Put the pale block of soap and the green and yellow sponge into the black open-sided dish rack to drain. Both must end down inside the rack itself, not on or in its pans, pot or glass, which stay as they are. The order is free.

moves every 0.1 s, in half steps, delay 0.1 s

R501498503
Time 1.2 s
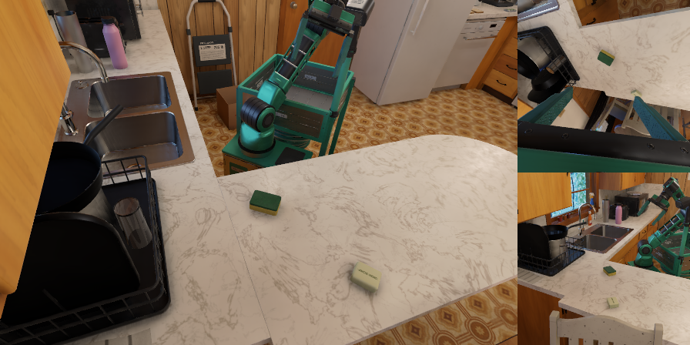C544 R545591460474573437596529494128e569592582

Re502490484
Re489488496
Re480488503
Re477488505
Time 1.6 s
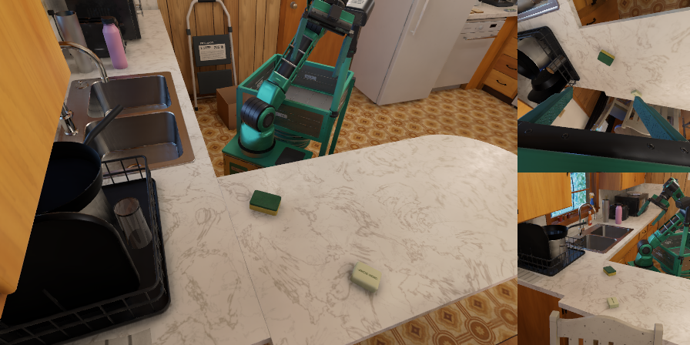C544 R545591459474573437596529494128e566592583

Re477488505
Re478488503
Re481488500
R500504500497506497500
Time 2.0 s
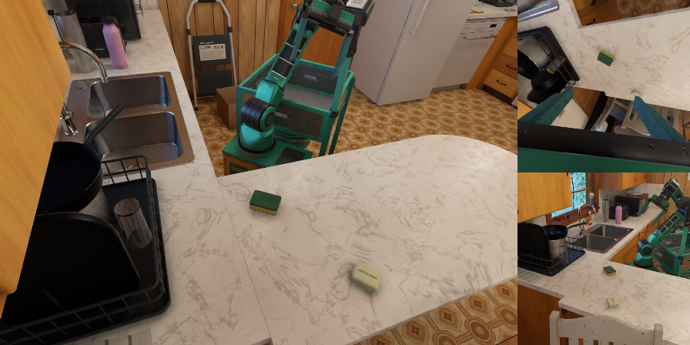C544 R545591460474573437596529494128e559591589

R498510495493512489500e499492491
R495516490491518484500e495492492
R493520489490522480500e489488494
R492524487489526477500e491488490
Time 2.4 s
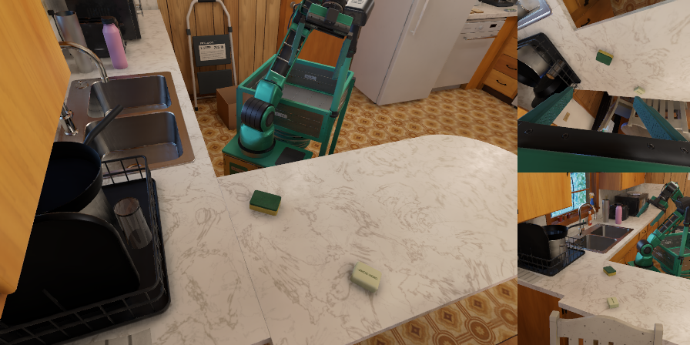C544 R544594458475573437597519484128e556591592

R490524486489528477500e496488488
R492524487489528477500e497486486
R492524487488528474500e495486485
R490524486488528474500e495484483
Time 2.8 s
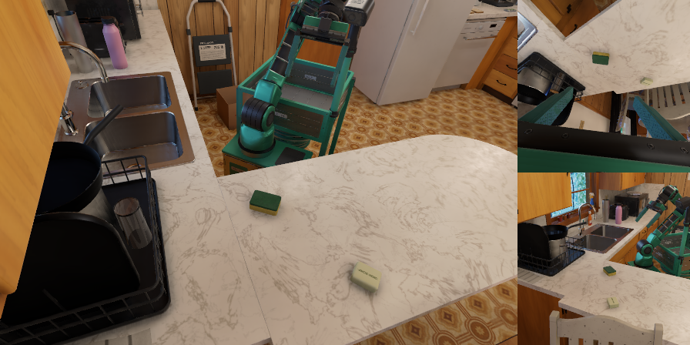C544 R542599454475573436593500464128e553591593

R491524484489526477500
R492526487489526477500
R492524487490526475500
R490524486488528474500
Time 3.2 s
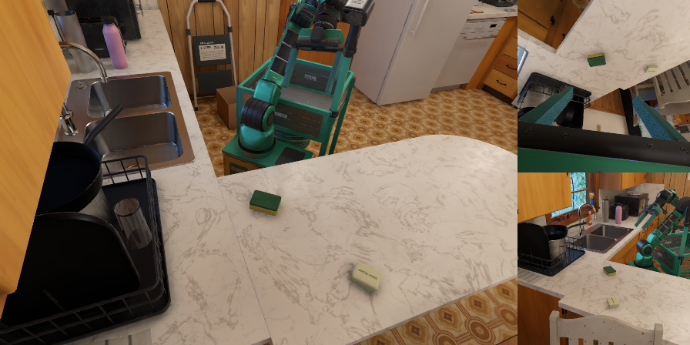C544 R539605451475572435582481447128e551590594

R491526484488528474500
R492526487489526477500
R490526486490526475500
R490526486490528475500
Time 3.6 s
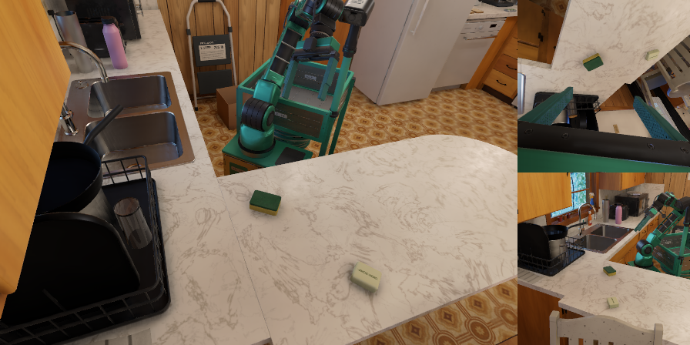C544 R537610447475572435565462434128e550590594

R491526484490526475500
R491526484490526475500
R490526486488526474500
R492526487490526475500
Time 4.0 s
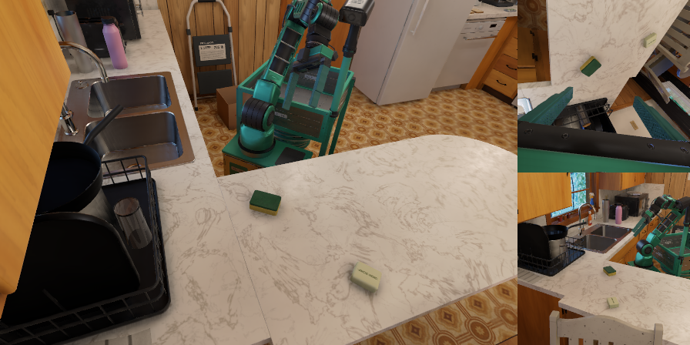C544 R535616443476571434542446427128e549588593

R492526487490526475500
R490526486490528475500
R490526486490528475500
R491526484490526475500
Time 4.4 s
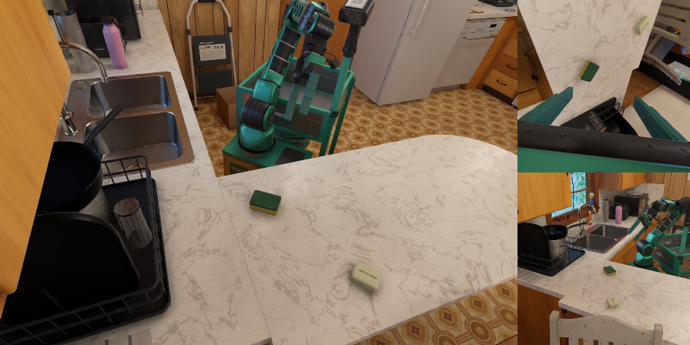C544 R532622440476571433516435425128e547587592

R491528484490526475500
R490528486490526475500
R490528486491526473500
R492528487491526473500
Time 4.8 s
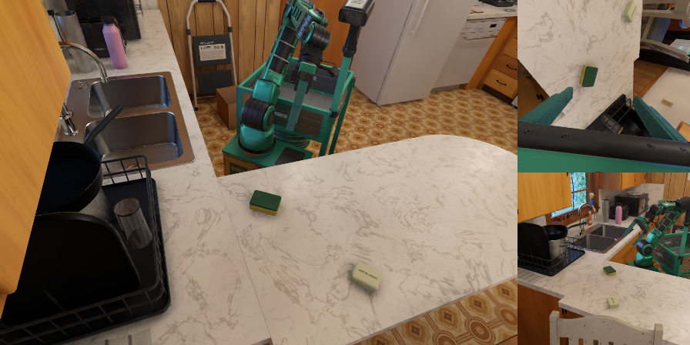C544 R530628436476570433489429430128e546584589

R492528487490526475500
R490528486490526475500
R490526486491526473500
R490528486491526473500
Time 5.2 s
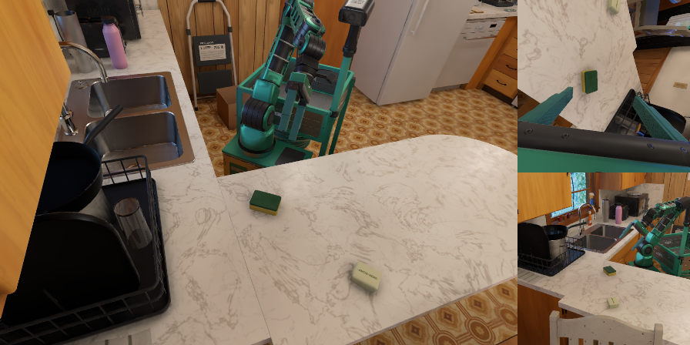C544 R528635432477570433462430440128e545582586

R492528487490526475500
R490528486490526475500
R490528486491526473500
R490528486491526473500
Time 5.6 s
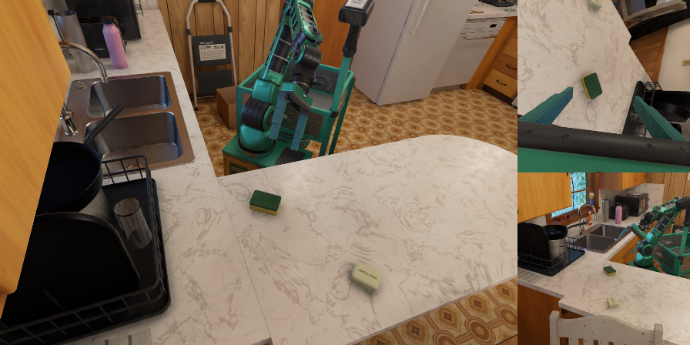C544 R525641429477570432439435455128e544579583

R490530486492526474500
R491528484491526473500
R491530484491526473500e496468439
R492530487491526473500
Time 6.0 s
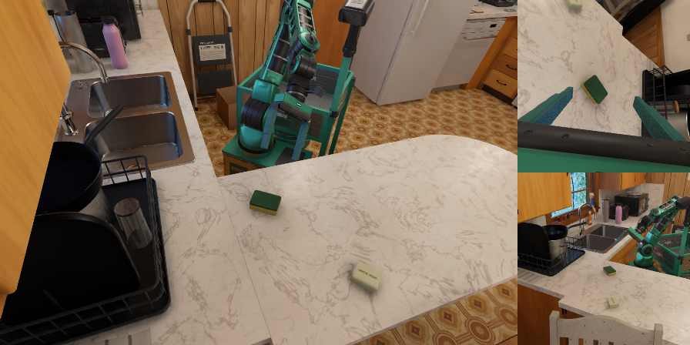C544 R523648425478570432420447472128e543576577

R490528486492526474500
R490530486492526474500
R490530486491526473500
R490530486491526473500
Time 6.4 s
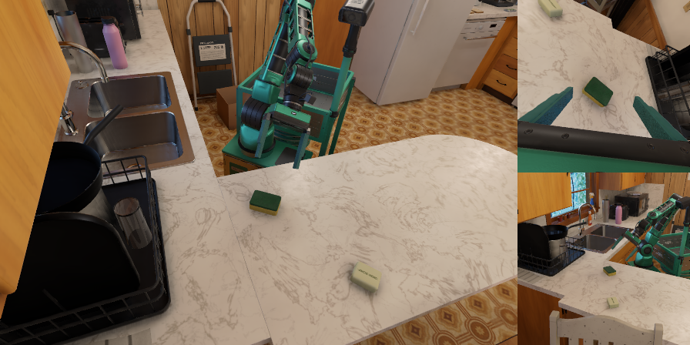C544 R521654421478570432407463492128e543573571

R492528487491526473500
R490530486491526473500
R490528488492526474500
R490528488492524476500
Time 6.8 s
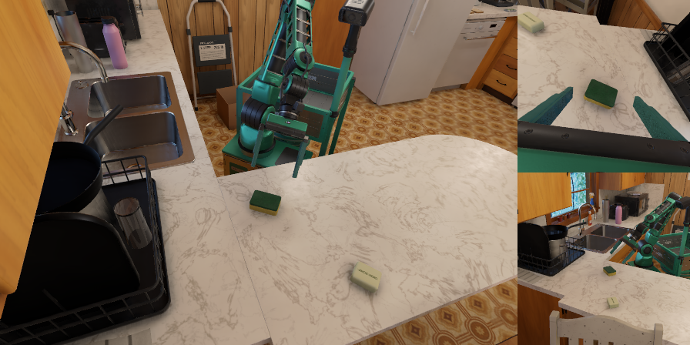C544 R519661418479569431402482513128e542570564

R493526489493522478500
R493520491494518481500
R496514494497512486500
R498506499496506492500
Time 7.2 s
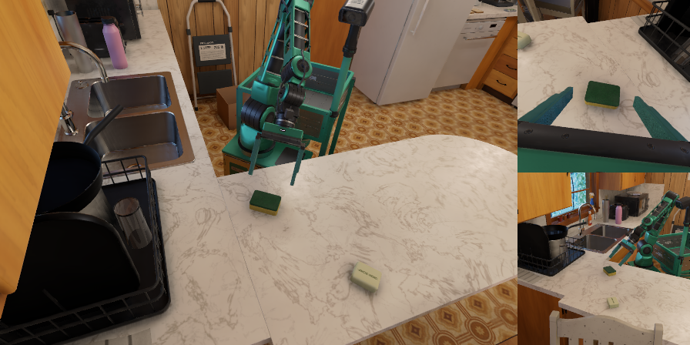C544 R517666415479570431404498528128e539567557

R500500500
hold
hold
hold
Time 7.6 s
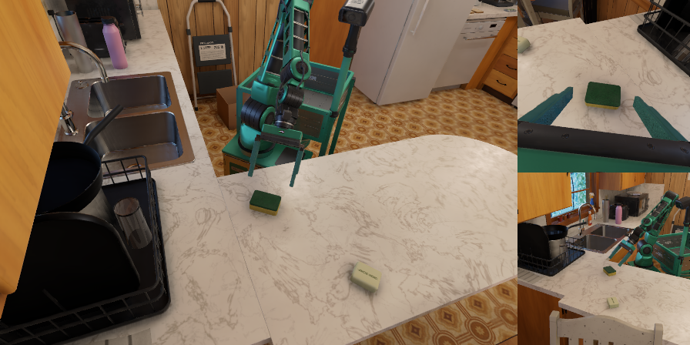C544 R517667414479569431404501529128e539566556

hold
R502496505
R502496507
hold
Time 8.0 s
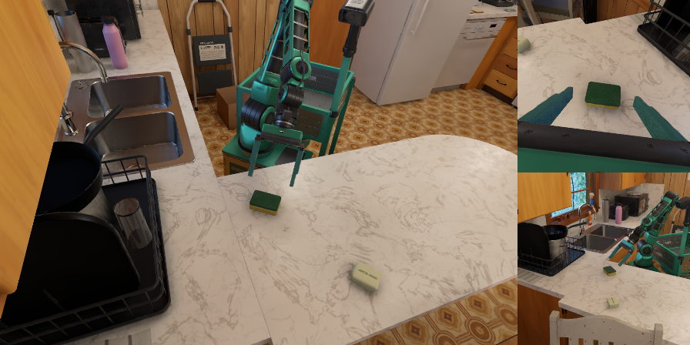C544 R517667415479569431404501529128e539566556

hold
R501496503
hold
R499506497
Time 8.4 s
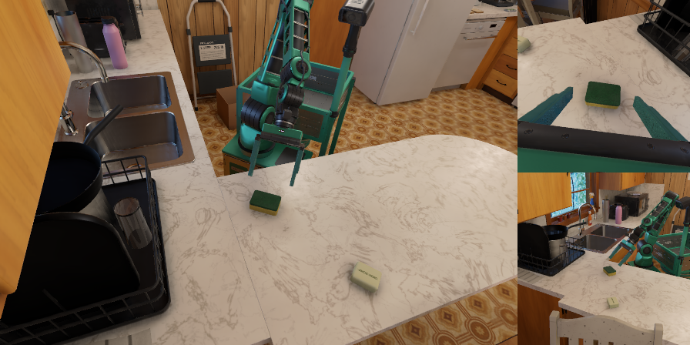C544 R517667415479569431404501529128e539567556

R495524485
R488544474501500503493
R484556467
R486556467500500500488
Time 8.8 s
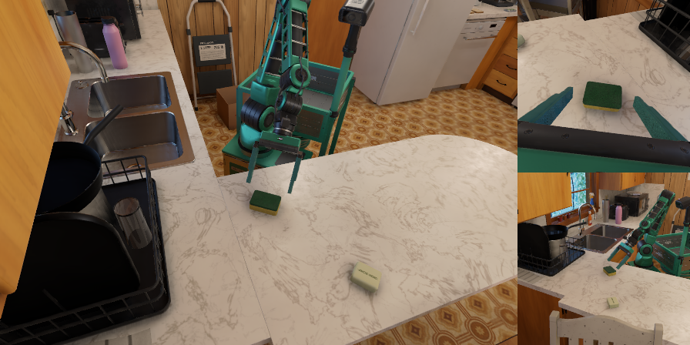C544 R515674411479570431404499529128e535564548

R490544475
R495524485
hold
R499496502
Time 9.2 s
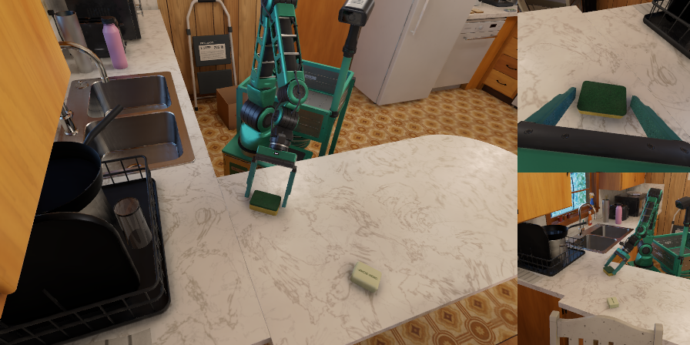C544 R513683405479570431404500529116e521559528

hold
hold
hold
hold
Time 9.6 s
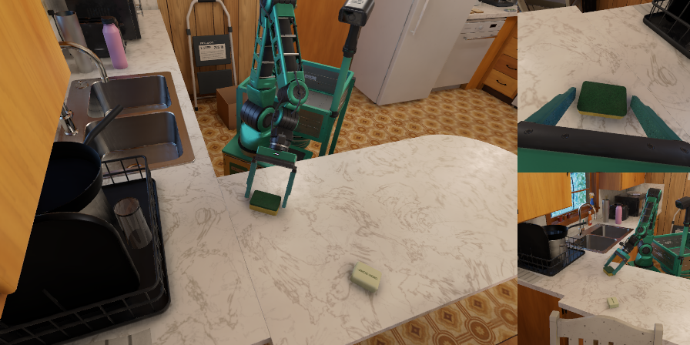C544 R513683405479570431404500529116e519559526

R501494504500500500467
hold
hold
hold
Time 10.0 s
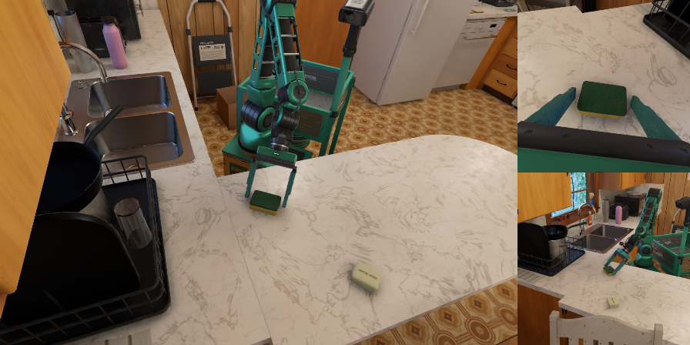C544 R513683405479570431404500529109e520559527

hold
R499496504
hold
hold
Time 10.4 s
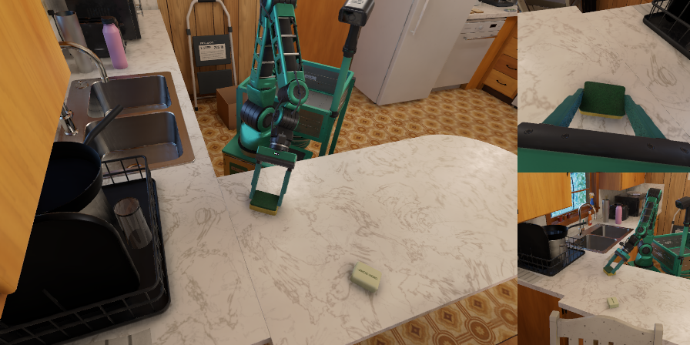C544 R513683405479570431404500529084e520559527

R499476504500500500497
R497454503e525502520
R492430504499504502500e547508540
R479418505500506500500
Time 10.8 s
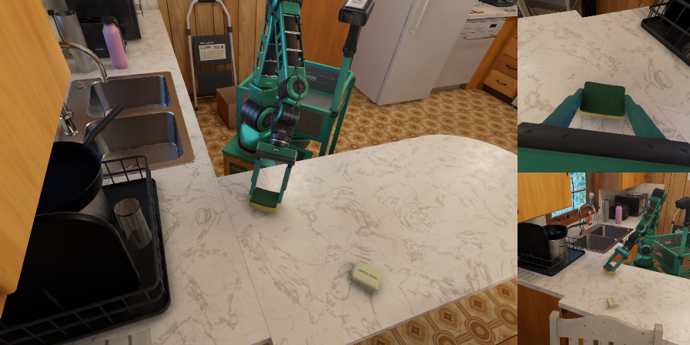C544 R513679405479569431404500529084e526560533

R464410506500510500500
R445414506500514500500
R430418505500518500500
R421424508500524500500
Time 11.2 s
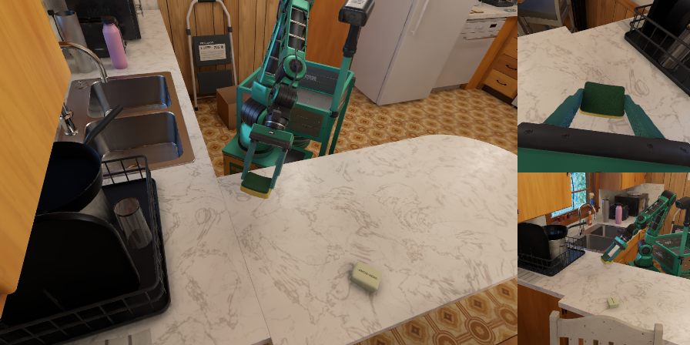C544 R504659406473569433407500537082e538564547

R414434509500528500500
R407442509500532500500
R399450510500534500500e475484440
R399456510502536501500
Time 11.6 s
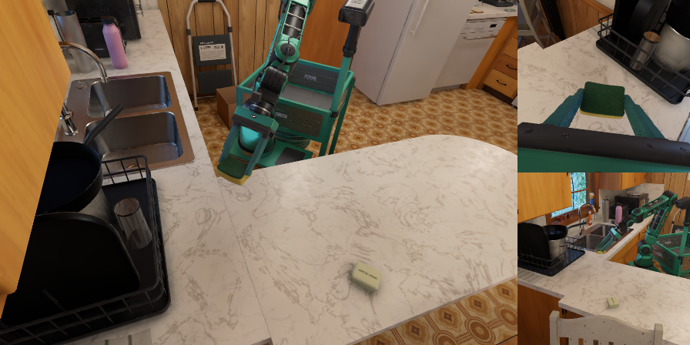C544 R486646407461570440417501555082e540565548

R394462511502538501500
R396466511501538498500
R396472511501536498500
R396476511503534499500
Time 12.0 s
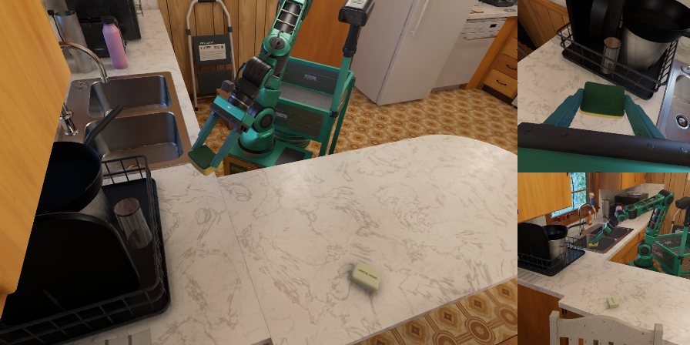C544 R463639409448571453434501575082e537563539

R393482513503534497500
R395484513503534497500
R400490513504530495500
R411494512504526495500
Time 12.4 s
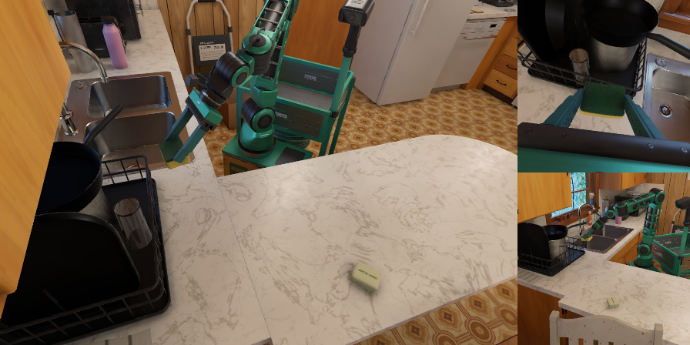C544 R441636410440574469454500589082e524560528

R428498512501520496500
R450498510501514498500
R476496506
hold
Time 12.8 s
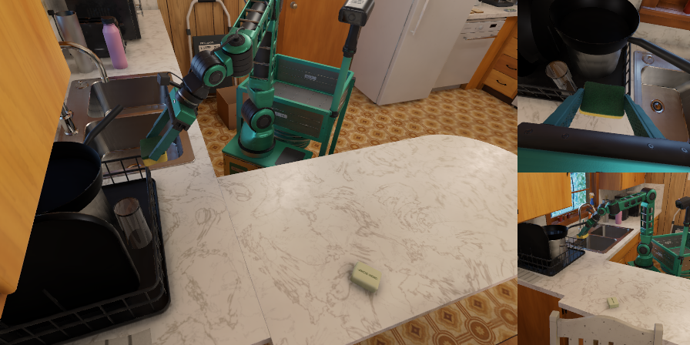C544 R428635412440577478466500594082e510559520

hold
hold
R482504496502500494500
R462510488505500487500
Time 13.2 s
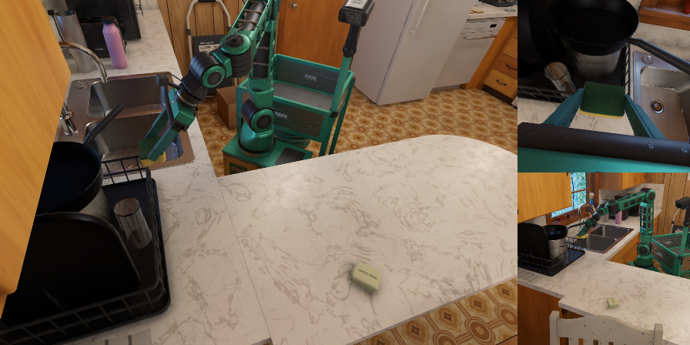C544 R427635411439576478466500594082e508559519

R439522480508500477500
R435524474509500474500e344534419
R429540472509500474500
R436552477506500477500
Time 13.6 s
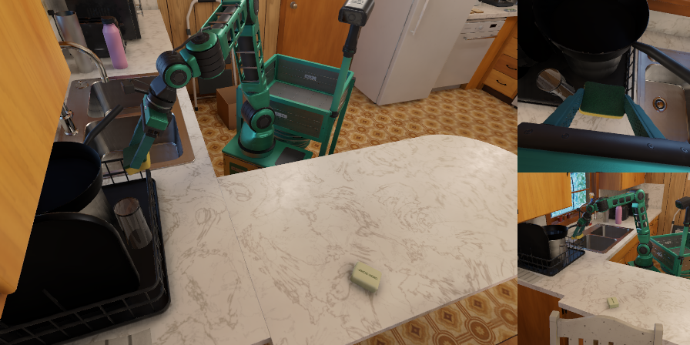C544 R415640406453587484466500594082e489561511

R455564484504500482500
R469572493504500489500
R487576495502500494500
R491578501501500496500
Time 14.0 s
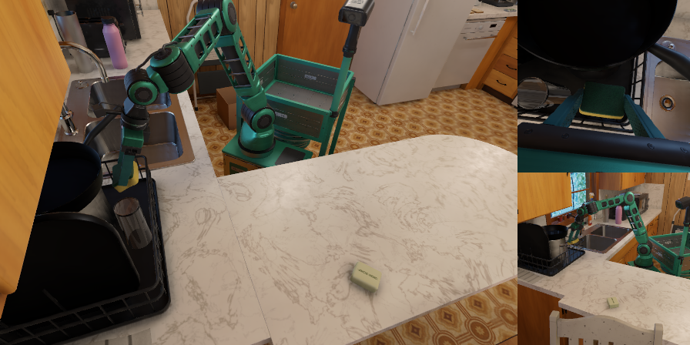C544 R406655402464592488466499594082e472568501

R493574502e440534466
R493572502499500497500
R496560501
R499550502
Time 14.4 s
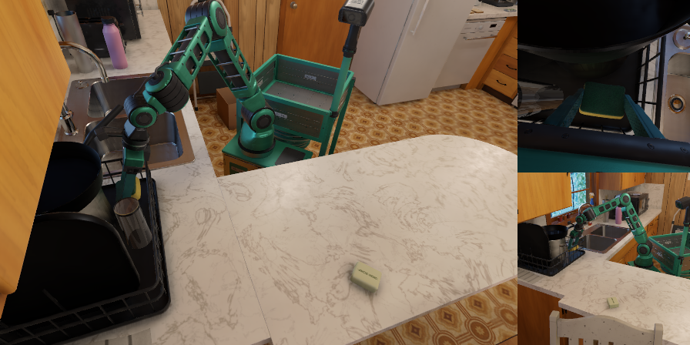C544 R404671402465593488467500594082e463572499

R501538503
R501528504501500498515
R501514503
R501504503
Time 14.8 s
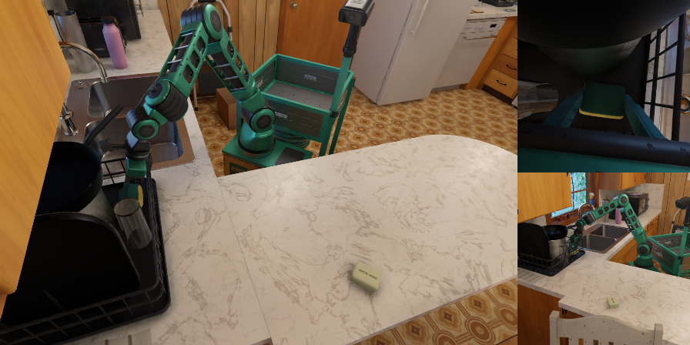C544 R404679402466593489467500594083e460574498

hold
hold
hold
hold
hold
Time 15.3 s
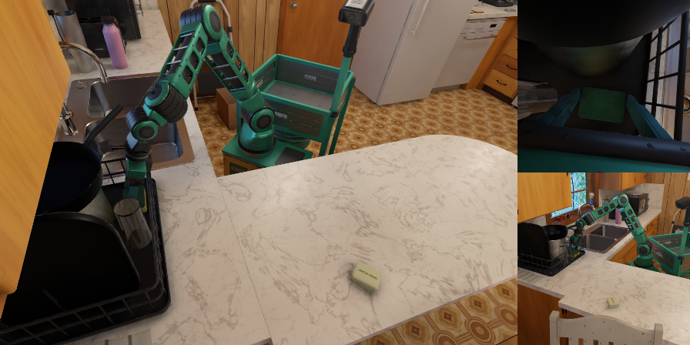C544 R404679402466593488467500594097e459574497

R502474505
R502448505
R507422505497500501500
R509410505497500503500
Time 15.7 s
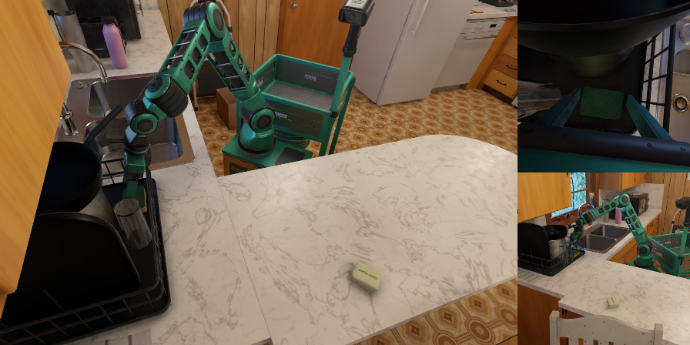C544 R404673402466593488467500594097e462573498

R516394508498498506500e524492492
R524398509497498508500e526492492
R549406507493492512500
R571422504491484520500
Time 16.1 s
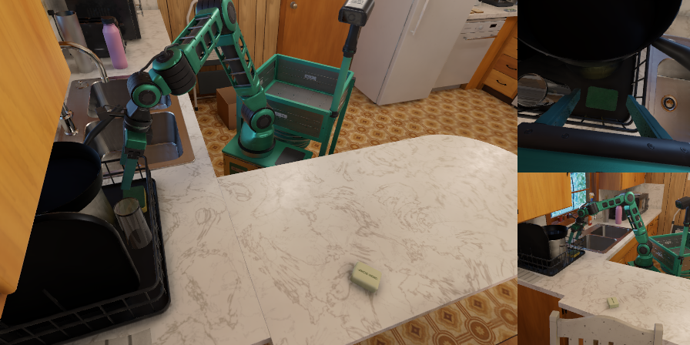C544 R408652403462591485465500594097e471568502

R586444503487478523500
R594462500486476522500
R598472495486472521500
R600480489486470521500
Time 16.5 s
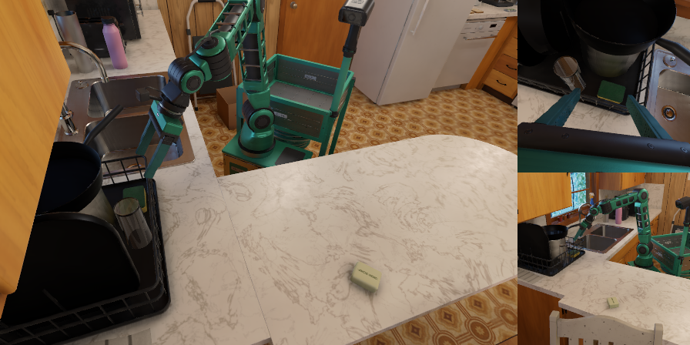C544 R426642402451583472451501587097e494560514

R599488485488466517500
R593496478489466513500
R590500469488464510500
R591504465488462509500
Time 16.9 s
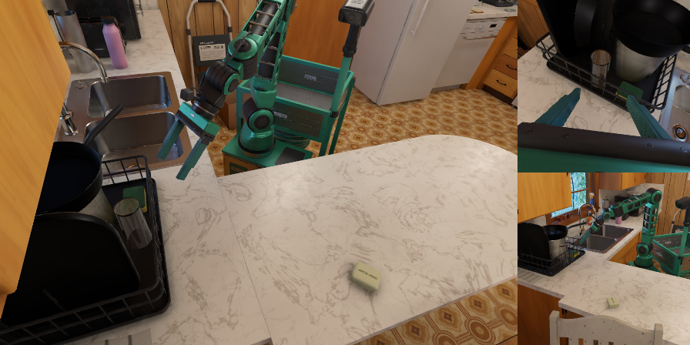C544 R447641397451573453431500573097e520559523

R587508465489462507500
R587510465492462505500e478498490
R589512464492462504500
R592512463494462504500
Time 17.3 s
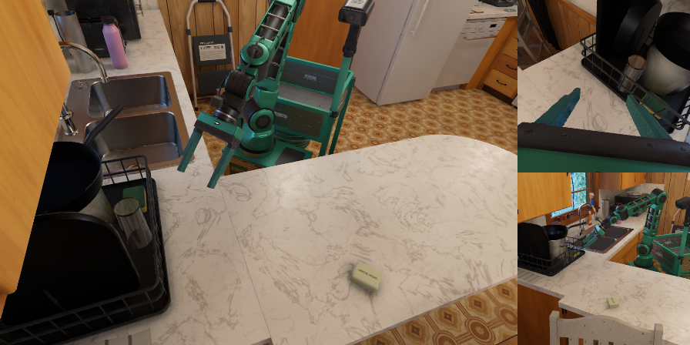C544 R465643388462567436414500552097e529561527

R591514467495462502500
R593514466495460502500
R593514467497460501500
R593516467500460500500
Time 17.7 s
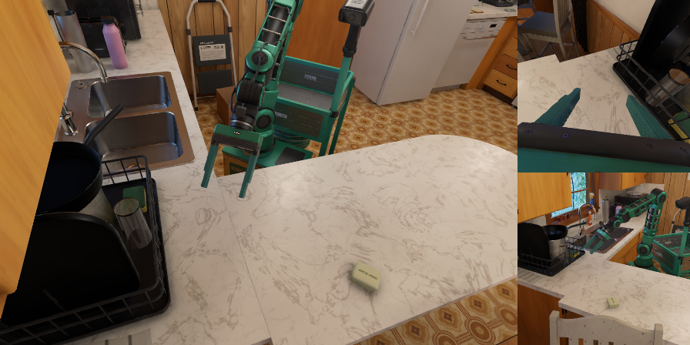C544 R485646380479564426404500526097e527560527

R594516468501462498500
R596516469498462499500
R594516470498460499500
R592518469500460500500
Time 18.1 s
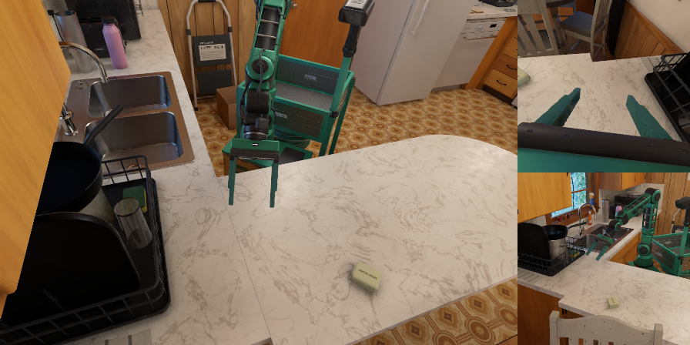C544 R505650372501564423400499499097e517559523

R594518470500462500500e356514416
R596520471501462498500e355524405
R591518471499462497500e364532398
R595522473498460499500e380542391
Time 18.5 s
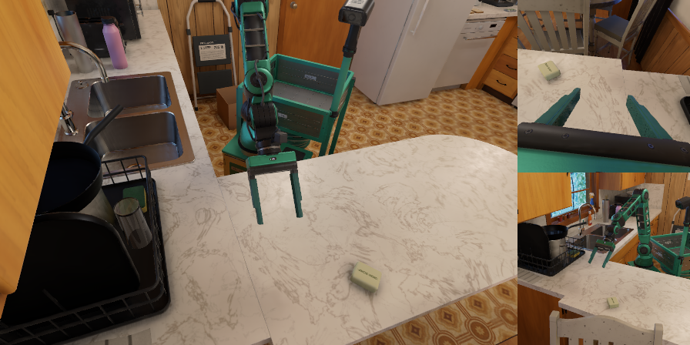C544 R524655365522565427404500471097e498560512

R592520474498462499500e396550386
R592522474500462500500
R595524473500460500500
R592524474500462500500
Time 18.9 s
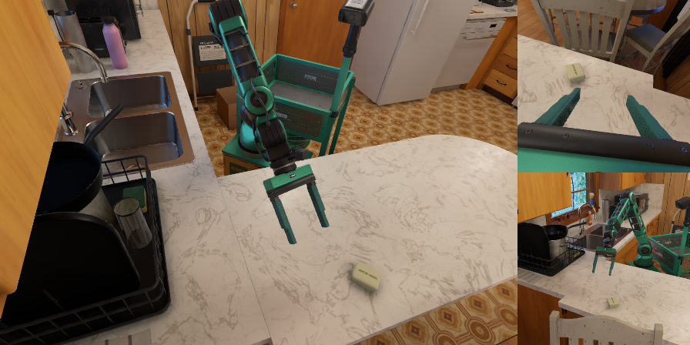C544 R544661359541565436416499445097e481567495

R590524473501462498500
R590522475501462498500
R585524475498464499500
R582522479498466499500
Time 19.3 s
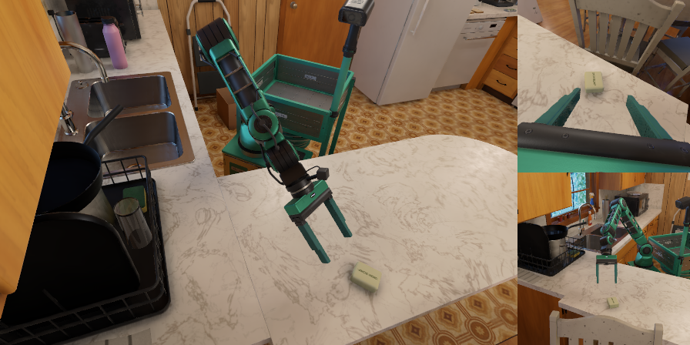C544 R563666353558565450434500425097e475578474

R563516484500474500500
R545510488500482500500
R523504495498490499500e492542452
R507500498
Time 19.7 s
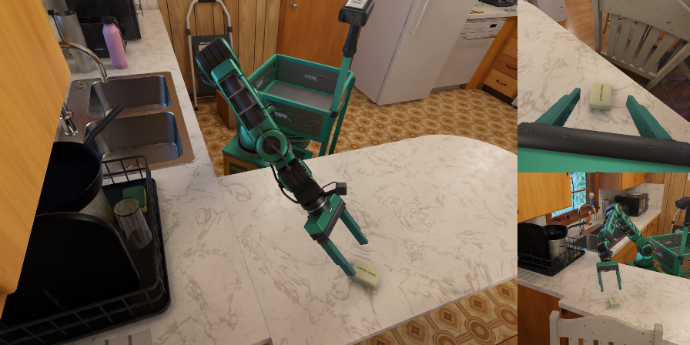C544 R574670349565565460448500415097e476586460

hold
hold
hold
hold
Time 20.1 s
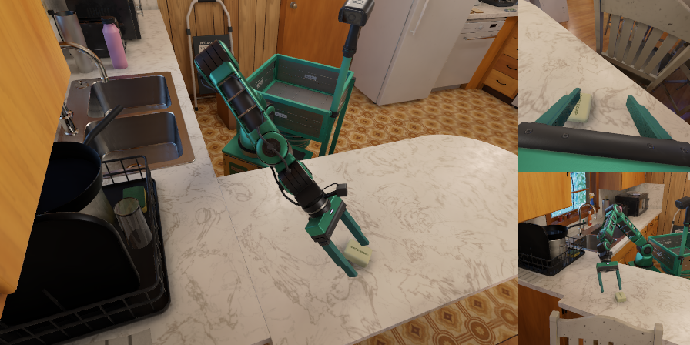C544 R575670349566564461449499414097e475588459

hold
R501496520
R503498539502500501500
R506496561
